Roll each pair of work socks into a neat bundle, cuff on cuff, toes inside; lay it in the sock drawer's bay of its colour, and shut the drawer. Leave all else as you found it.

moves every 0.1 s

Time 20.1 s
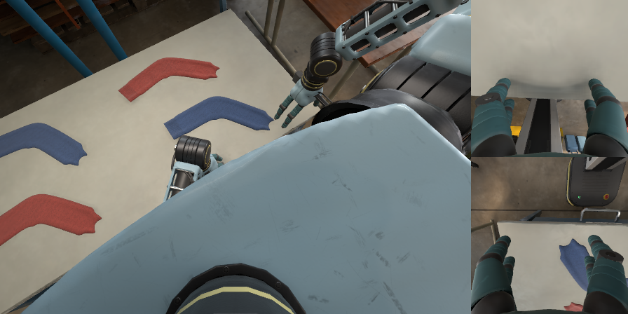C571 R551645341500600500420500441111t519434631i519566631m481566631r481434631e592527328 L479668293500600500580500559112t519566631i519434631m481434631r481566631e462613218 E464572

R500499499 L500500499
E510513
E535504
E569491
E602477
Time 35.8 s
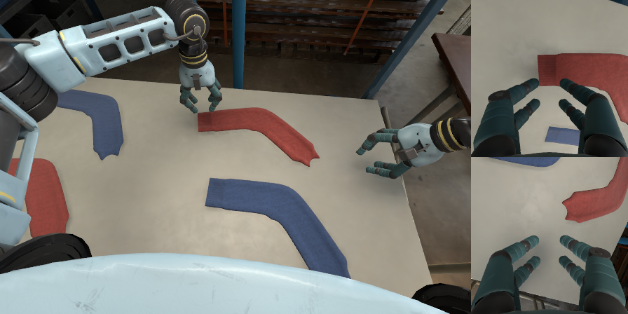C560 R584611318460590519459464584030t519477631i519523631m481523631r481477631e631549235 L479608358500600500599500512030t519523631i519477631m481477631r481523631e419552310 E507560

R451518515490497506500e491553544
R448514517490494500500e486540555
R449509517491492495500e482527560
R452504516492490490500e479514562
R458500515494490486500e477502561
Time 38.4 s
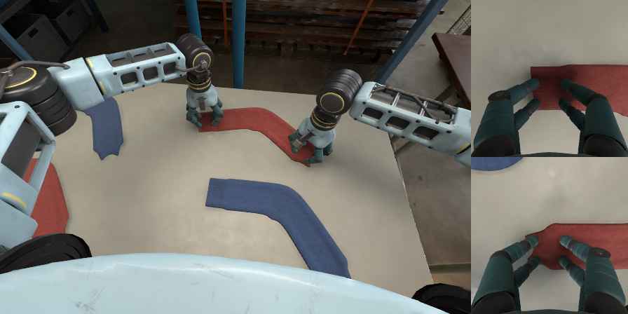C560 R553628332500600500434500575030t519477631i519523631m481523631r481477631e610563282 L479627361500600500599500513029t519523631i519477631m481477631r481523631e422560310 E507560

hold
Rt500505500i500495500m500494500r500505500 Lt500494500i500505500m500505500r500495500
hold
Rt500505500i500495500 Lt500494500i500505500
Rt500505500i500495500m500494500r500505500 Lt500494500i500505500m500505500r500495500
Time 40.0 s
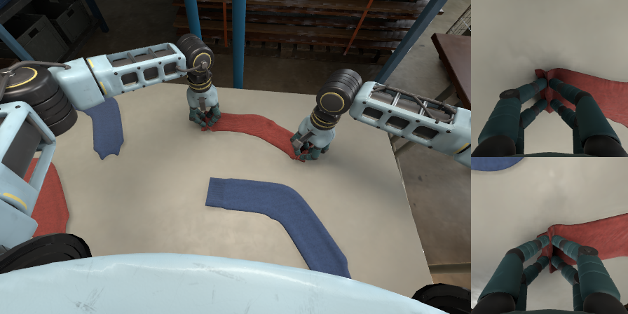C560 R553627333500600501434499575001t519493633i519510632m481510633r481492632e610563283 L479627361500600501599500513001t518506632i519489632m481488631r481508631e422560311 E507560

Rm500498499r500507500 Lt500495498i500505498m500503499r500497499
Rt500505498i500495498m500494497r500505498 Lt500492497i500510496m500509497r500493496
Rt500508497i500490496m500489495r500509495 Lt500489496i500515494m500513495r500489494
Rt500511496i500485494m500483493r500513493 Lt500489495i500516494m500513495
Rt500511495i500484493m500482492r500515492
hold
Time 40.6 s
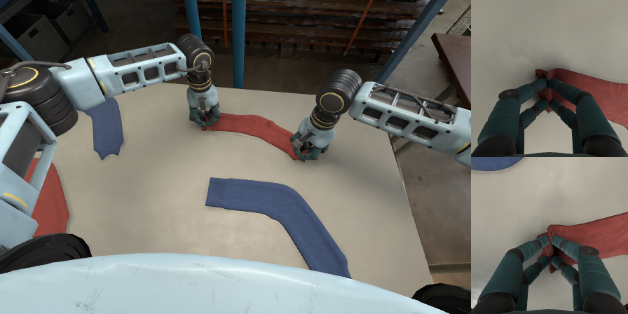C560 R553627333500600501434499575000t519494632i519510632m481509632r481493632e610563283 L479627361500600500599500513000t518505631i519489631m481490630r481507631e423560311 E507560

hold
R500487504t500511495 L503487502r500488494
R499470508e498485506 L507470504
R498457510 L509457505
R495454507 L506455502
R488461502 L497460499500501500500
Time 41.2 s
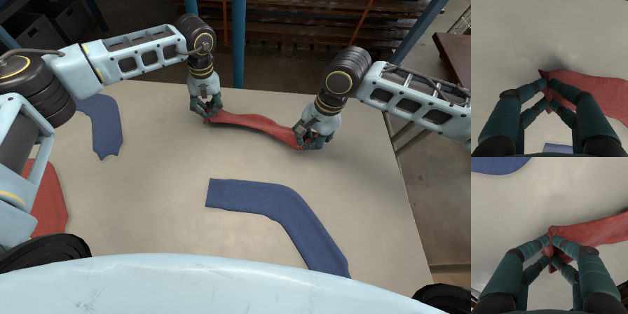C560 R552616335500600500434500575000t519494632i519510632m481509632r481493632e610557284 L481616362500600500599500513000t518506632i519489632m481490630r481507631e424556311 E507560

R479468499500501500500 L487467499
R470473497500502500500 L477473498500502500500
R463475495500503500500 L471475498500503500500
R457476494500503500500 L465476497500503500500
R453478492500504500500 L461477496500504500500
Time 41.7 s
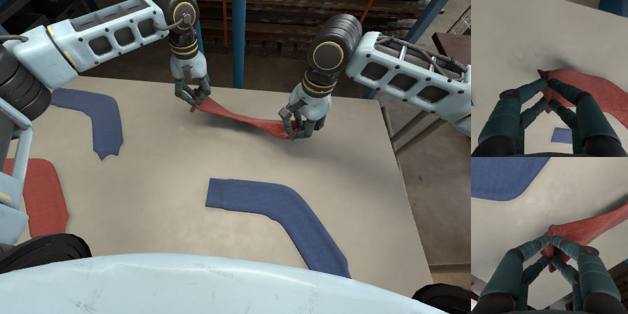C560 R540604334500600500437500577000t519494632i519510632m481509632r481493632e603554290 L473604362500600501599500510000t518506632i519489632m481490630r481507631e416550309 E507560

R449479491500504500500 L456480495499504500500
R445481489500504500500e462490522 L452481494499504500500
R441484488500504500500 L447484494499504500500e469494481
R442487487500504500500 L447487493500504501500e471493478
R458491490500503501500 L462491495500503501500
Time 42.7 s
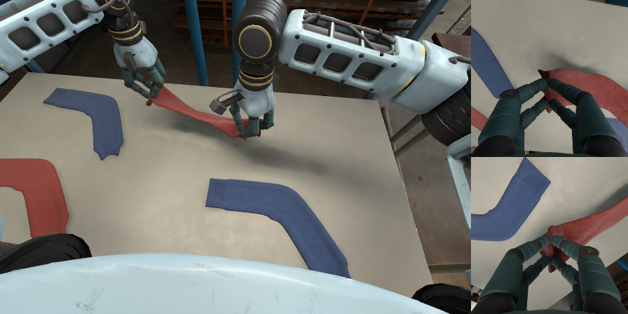C560 R511595328500600500443500582000t519494632i519510632m481509632r481493632e582549300 L447596359500600500600500503000t518506632i519489632m481490630r481507631e400547298 E507560

hold
hold
hold
hold
B499502500
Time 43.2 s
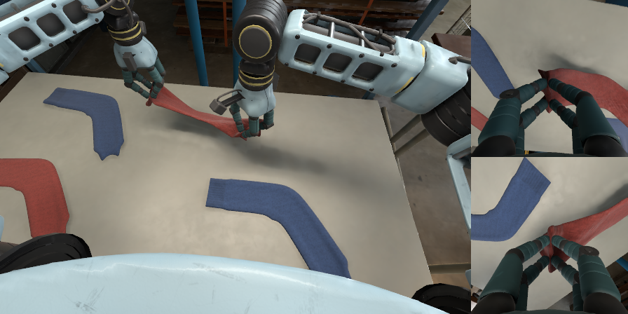C560 R511595328500600500442500582000t519494632i519510632m481509632r481493632e582549300 L447596359500600500600500503000t518506632i519489632m481490630r481507631e400547298 E507560

B497507500
B494514500
B490522500
B487531500
B484538500
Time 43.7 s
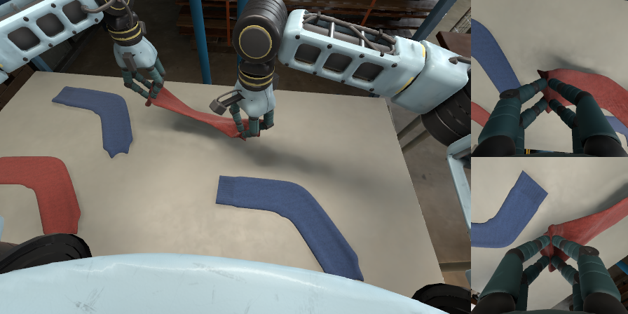C560 R511595328499600500442500582000t519494632i519510632m481509632r481493632e581549300 L447596359499600500600501503000t518506632i519489632m481490630r481507631e399547298 E507560

R498499499 B481544500
B478550501
B476555501
B474559500
B472563500
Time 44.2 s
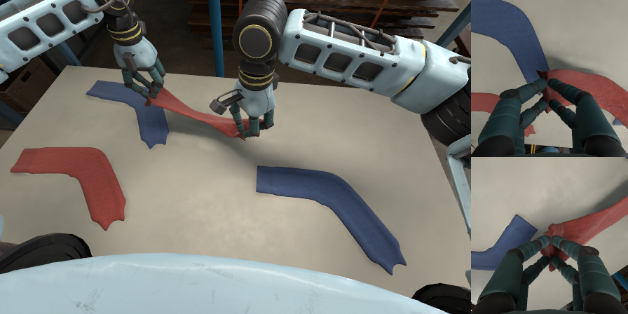C560 R511595328500600500442500582000t519494632i519510632m481509632r481493632e582549300 L447596359500600500600500503000t518506632i519489632m481490630r481507631e400547298 E507560

B471566500
B471567501
B471567501
B470567500
B471567500
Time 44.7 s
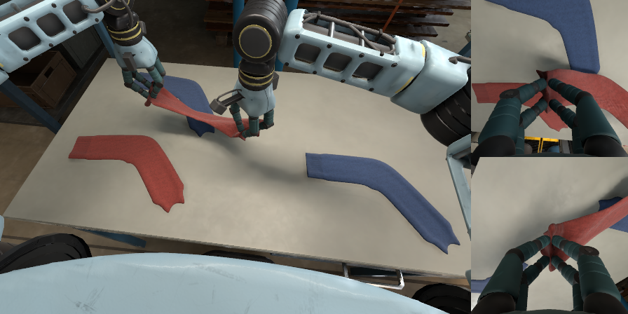C560 R511595328500600500442500582000t519494632i519510632m481509632r481493632e582549300 L447596359500600500600500503000t518506632i519489632m481490630r481507631e401547298 E507560

B472565500
B474561501
B475556500
B477552500
B480547500
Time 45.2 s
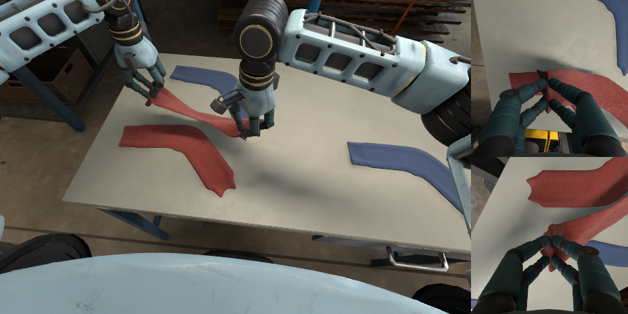C560 R512595328500600500442500582000t519494632i519510632m481509632r481493632e583549300 L447596359500600500600500503000t518506632i519489632m481490630r481507631e401547298 E507560

B483540501
B485533501
B488526500
B492518500
B496510500
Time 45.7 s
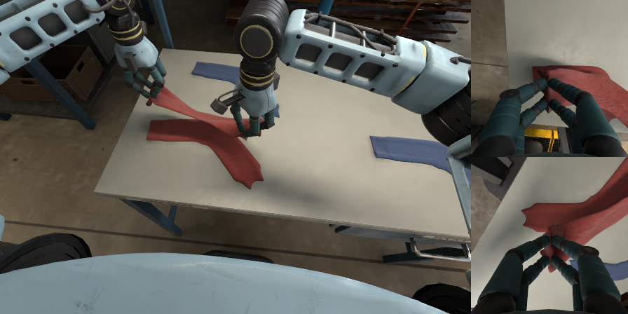C560 R512595328500600500442500582000t519494632i519510632m481509632r481493632e584549301 L448596359500600500600500503000t518506632i519489632m481490630r481507631e402547299 E507560

hold
hold
hold
hold
hold
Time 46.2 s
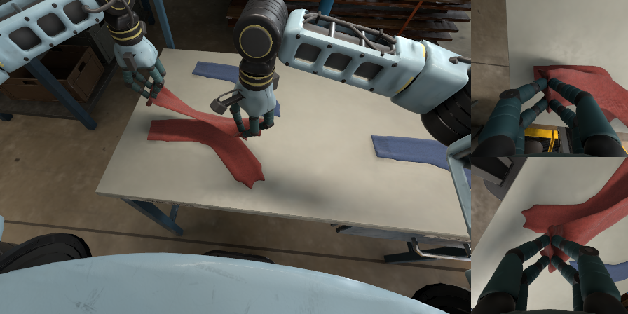C560 R511595328500600500442500582000t519494632i519510632m481509632r481493632e582549300 L447596359500600500600500503000t518506632i519489632m481490630r481507631e400547298 E507560

hold
L501499499
hold
hold
hold
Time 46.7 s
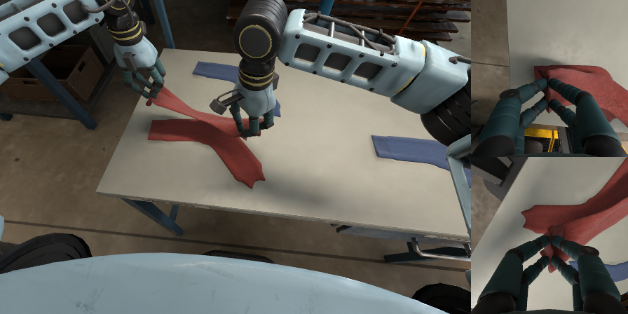C560 R511595328500600500442500582000t519494632i519510632m481509632r481493632e582549300 L447596359500600500600500503000t518506632i519489632m481490630r481507631e401547298 E507560

hold
hold
R502520499 L502519499
R504538498500501500500 L504537499
R502546495 L502545496
R499540491 L499539492
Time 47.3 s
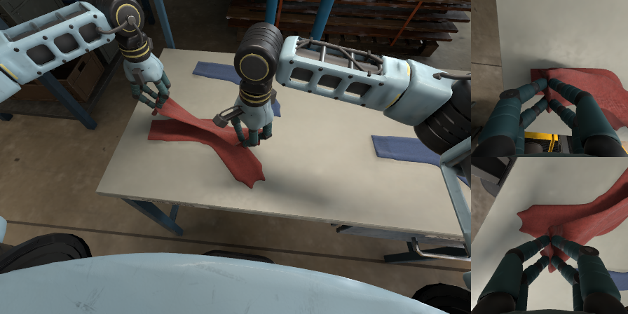C560 R512607328500600500443500582000t519494632i519510632m481509632r481493632e583554300 L448607358500600499600500503000t518506632i519489632m481490630r481507631e401551298 E507560

R496532487 L495532488
R495528485 L493528485
R496527485 L492526486
R498527487 L492526489
R499526489 L493526491
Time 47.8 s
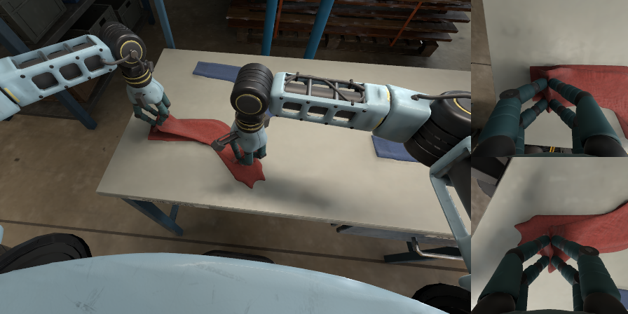C560 R510619322500600500443500582000t519494632i519510632m481509632r481493632e583561299 L445619354500600500600500503000t518506632i519489632m481490630r481507631e397555295 E507560

R500524491e500509498 L494524492
R500520493e499506499 L497520494
R500515496 L499514497
R501511498 L500510498
R501508499 L500508499i500515493r500489494
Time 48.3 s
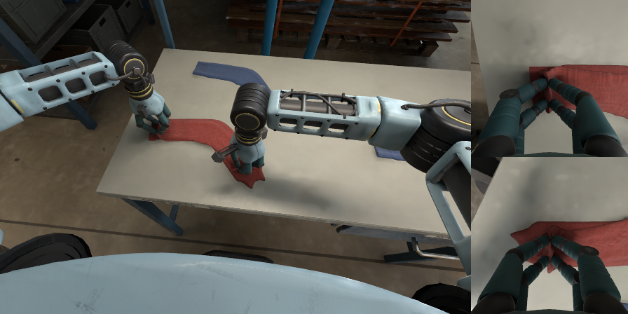C560 R510627321500600500443500582000t519494632i519510632m481509632r481493632e583564299 L443627352500600500600500503000t519506631i519489632m481490630r481507631e396557293 E507560

R502505498t500504497i500491496m500490495r500508495 L500505499t500496497i500509496m500506497r500495497
Rt500492499i500503498m500504498r500494498 L499503499t500508500i500497499m500495500r500507500
R503503497t500484499i500512499m500513499r500485499 L498502499500501500500t500516500i500488500m500488501r500515501
R503502496t500483500i500514500m500515500r500483500 L497502499t500518500i500486500m500486501r500517501
R504501495t500484500i500515501m500516500r500483500 L496501499t500517500i500485500m500487501r500517501
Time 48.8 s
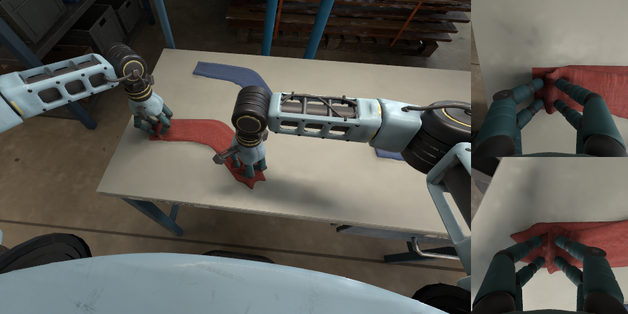C560 R510628320500600500443500582021t519480631i519518630m481517630r481482630e583564299 L442628352500600500600500502021t519519630i519482631m481481631r481517630e396558293 E507560

R504501495t500489500i500513501m500514500r500486500 L496501499t500513500i500489500m500490501r500514501
R504501496t500493500i500510501m500511500r500490500 L495501499t500509500i500491500r500511500
R503501496t500498500i500504500m500504500r500498500 L495501499m500494500r500508500
R503501496t500505499i500493499m500493499r500508499 L496501499t500499500i500503500m500503499r500498500
R503499496t500510499i500486498m500485498r500515498 L497499499t500493499i500511498m500511497r500489498
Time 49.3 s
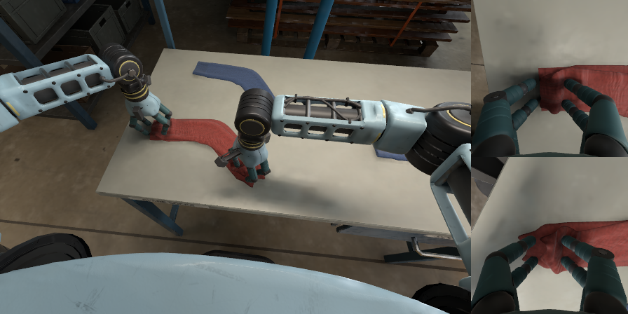C560 R511628318499600500443499582033t519474630i519524630m481524630r481476630e585564298 L440628352500600500600500502038t519528630i519474631m481474631r481527630e395557292 E507560

R502490496t500511498i500484497m500484497r500516497 L498490499t500488499i500517497m500517496r500483497
R502479497i500488497 L498479499r500485497
R501468498t500503500i500495499m500495500r500505499 L499468499t500493499r500490498
R502464498t500495502i500511503m500510503r500490503 L502463500t500496500m500504500
R505469497500503499500 L510468505500502500500t500506502i500489503m500488504r500511503
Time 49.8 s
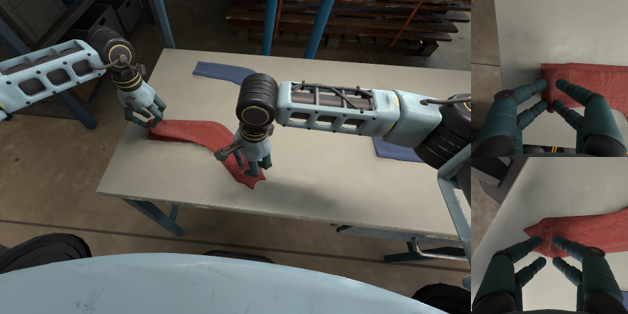C560 R512617317500600500443500582018t519481630i519515629m481515629r481484629e586561298 L440618352500600500600500502011t519516629i519489628m481489628r481511628e394555291 E507560

R509476496500506500500 L520475512500506500500
R514482495500509500500i500505501 L532481519500509500500
R518485495500512500500 L540484524500512500500e534495531
R522487493500514500500 L548486529500514500500m500498500e543493535
R522490493500515500500e519494492 L549489530500515500500e548495533
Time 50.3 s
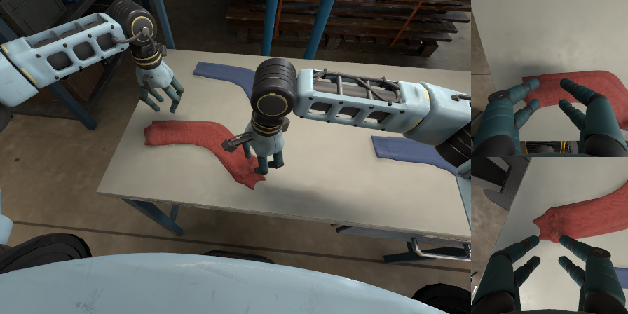C560 R518610316500600501457499590029t519477631i519523631m481522631r481477631e592557296 L454610362500600499599500487030t519523631i519477631m481477631r481523631e404553301 E507560

R516494494500511500500 L536493521501511500500
L520496510
hold
hold
hold
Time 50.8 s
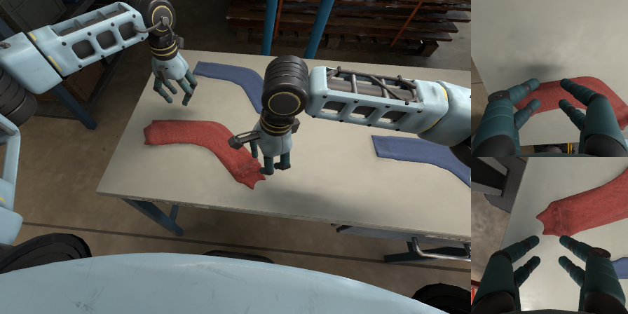C560 R521609315500600500464500593029t519477631i519523631m481522631r481477631e595556295 L461609366500600500598500479030t519523631i519477631m481477631r481523631e413552307 E507560

hold
B505500500
B514499500
R501500500 B524499500
B533499500
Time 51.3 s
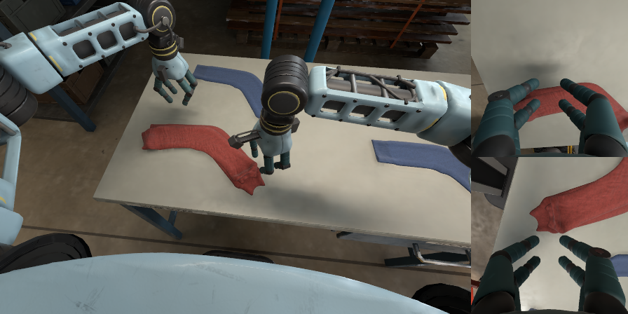C560 R521609316500600501463499593029t519477631i519523631m481522631r481477631e595556294 L461609367500600501598500479030t519523631i519477631m481477631r481523631e412552306 E507560

L501501502 B541498500
B547498500
B551498500
B554498500
B555497501
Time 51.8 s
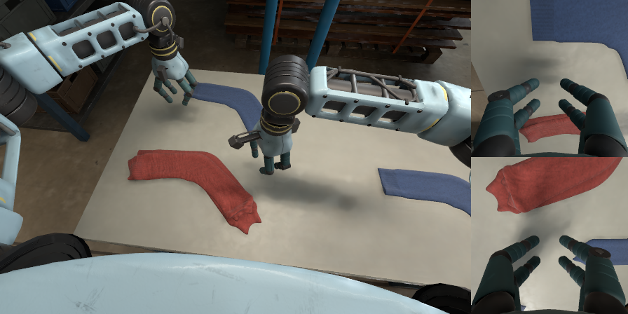C560 R521609315500600500464500593029t519477631i519523631m481522631r481477631e595556292 L461609367500600500598500480030t519523631i519477631m481477631r481523631e412552304 E507560

B553497501
B549498500
B544498500
B537499500
B529499500
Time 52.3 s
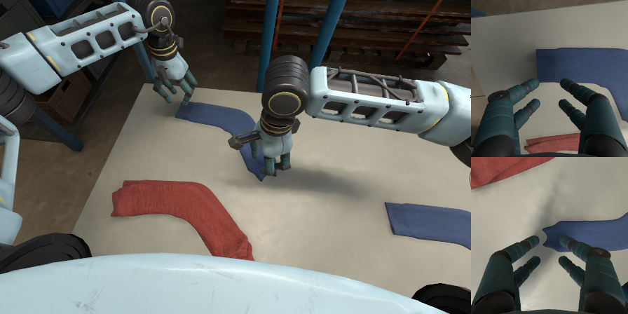C560 R521609314500600500464500593029t519477631i519523631m481522631r481477631e595556292 L461609366500600500598500479030t519523631i519477631m481477631r481523631e412552304 E507560

B519499500
B509499500
R500499497500500500500
hold
R500499499
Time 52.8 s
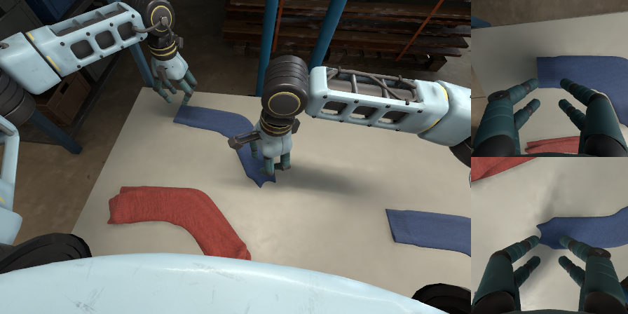C560 R521609314500600500464500593029t519477631i519523631m481522631r481477631e595556295 L461609366500600501598500480030t519523631i519477631m481477631r481523631e412552307 E507560

hold
hold
hold
hold
hold
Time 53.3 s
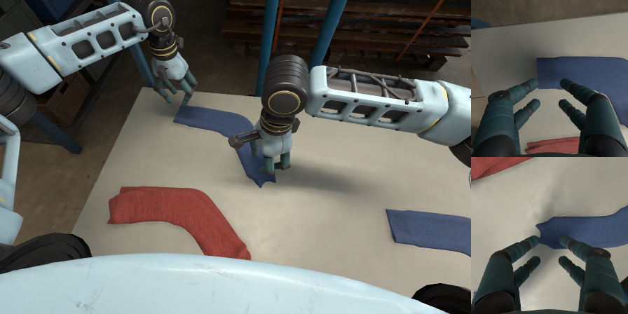C560 R521609315500600500464500593029t519477631i519523631m481522631r481477631e595556295 L461609366500600500598500480030t519523631i519477631m481477631r481523631e412552307 E507560

hold
hold
R501517500 L500516500
R501533501 L500533501
R501543502 L500543501
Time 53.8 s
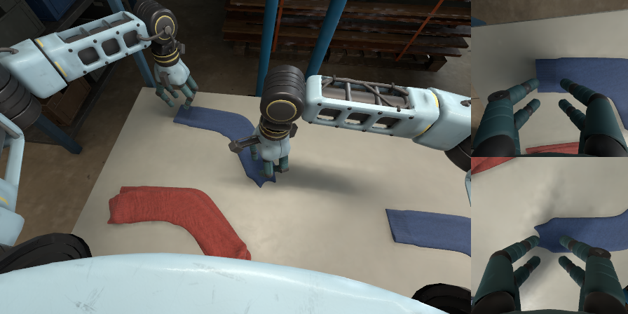C560 R521615315500600500464500593029t519477631i519523631m481522631r481477631e595558295 L461615367501600500598499479030t519523631i519477631m481477631r481523631e413554307 E507560

R501541502 L500541502
R500531501 L500531500
R500522499 L500521499
R500513499 L500513498
R500510498 L500510499
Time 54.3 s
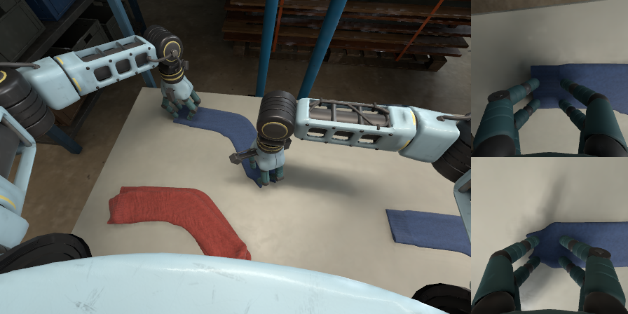C560 R521627316500600500464500593029t519477631i519523631m481522631r481477631e594564294 L461627367500600500598500480030t519523631i519477631m481477631r481523631e414559307 E507560

hold
L500502499
R501501499m500501500
Rt500505500i500495500m500496500r500505500 Lt500495500i500505500m500505500r500496500
hold
Rr500505500 Lt500495500
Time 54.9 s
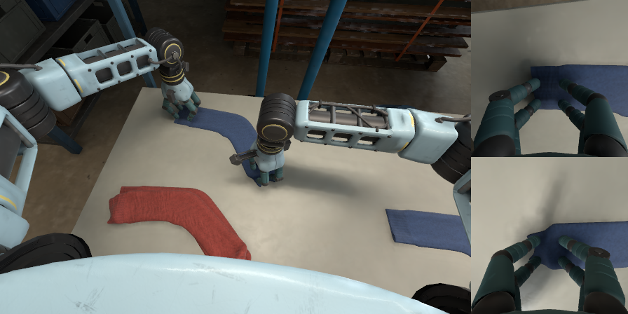C560 R521628316500600500463500593023t519481631i519520631m481521631r481480631e594565294 L461628368500600500598500479025t519520631i519480631m481480631r481521631e415559307 E507560

Rt500505500i500495500m500496500r500505500 Lt500494500i500505500m500504500r500496500
Rt500505500i500496500m500496500r500505500 Lt500495500i500504500m500504500r500496500
Ri500496500m500496500r500505500 Lt500494499i500504500m500504500r500496500
Rt500505500i500496500m500496500r500505500 Lt500494499i500504500m500504500r500496500
Rt500505500i500496500m500496500r500505500 Lt500495500i500504501m500504501r500496501
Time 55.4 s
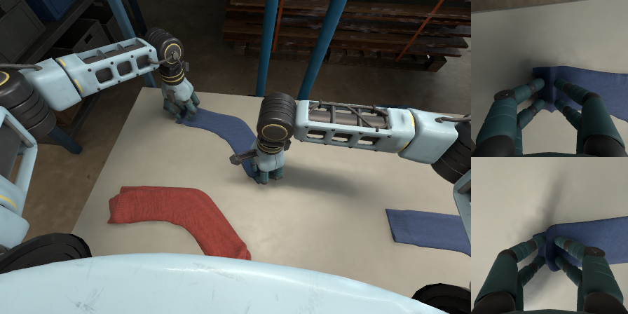C560 R521628316500600500463500593012t519487631i519515631m481516631r481486631e594565294 L461628368500600500598500479012t519513631i519485631m481485631r481516631e415559307 E507560

Ri500496500m500496500r500505500 Lt500496500i500504500m500504500r500496500
Rt500505500i500496500m500501500r500505500 Lt500496500i500504500m500504500r500496500
Rt500505500i500496500m500501500r500505500 Lt500495500i500505500m500505500r500495500
Ri500496500r500505500 Lt500495500i500505500r500495500
Rt500505500i500501500r500505500 Lt500495500i500505500m500504500r500495500
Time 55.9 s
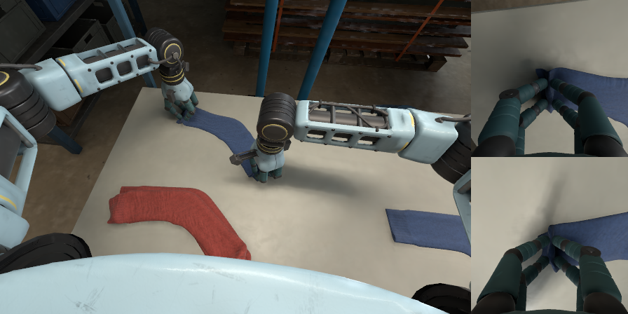C560 R521628316500600500463500593001t519493631i519511631m481515631r481493631e594565294 L461628368500600500598500479002t518508632i519490631m481490631r481511631e415559307 E507560

Rt500505500r500505500 Lt500494500i500506500m500505500r500495500
Rt500506500r500505500 Lt500493499m500505500r500494500
Rt500502499i500497499m500498500r500502499 Lt500498499i500502499m500506500
Rt500505497i500490497m500492498r500507497 Lm500507499r500493499
Rt500508496i500484495m500486496r500511494 Lt500497498i500505498m500504498r500496498
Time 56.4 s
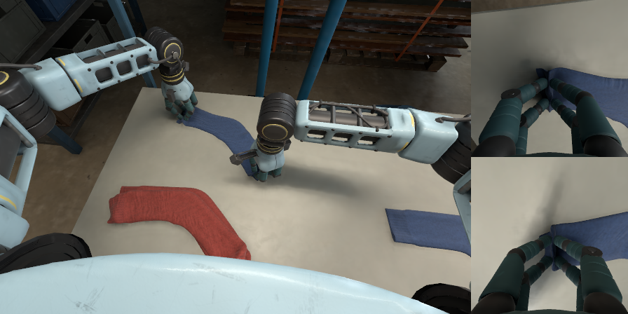C560 R521628316500600500463500593001t519496631i519513631m481515631r481498631e594565294 L461627368501600501598500479001t518507632i519490632m481492633r481509633e415559307 E507560

Rt500510496i500483494m500485495r500512494 Lt500492497i500510497m500508496r500491496
Rt500510495 Lt500489495i500514494m500513493r500486493
Lt500487494i500517492m500516492r500483491
Lr500483492
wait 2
R501485503 L503486500
R501470506 L506470501
R501458509e500479505 L510458502
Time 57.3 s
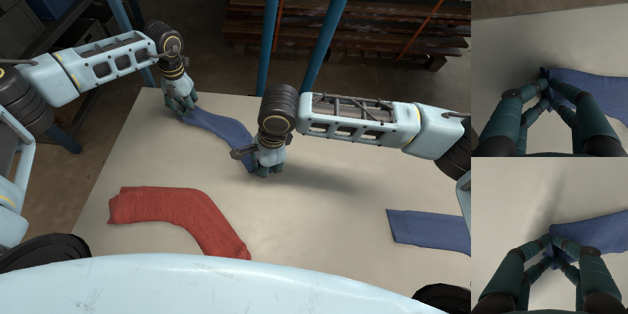C560 R521624317500600500464500593000t519496632i519512631m481514631r481497631e594563294 L462624368500600500598500479000t518507632i519491632m481492632r481509632e415558307 E507560

R502457509500499500500 L512456500
R508463510 L517463499500499501500
R516470511500498500500 L522470499500498501500
R524476512500497500500 L527475499499497500500
R530478512500496500500 L530477499500496500500
